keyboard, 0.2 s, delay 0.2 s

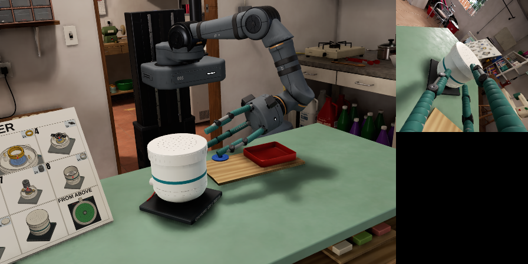R 21 351 909, -85 26 -46, -23 -97 -12, 58. Camera 499, -2 33 94, 100 6 0

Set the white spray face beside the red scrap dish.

> a10 r1 s5
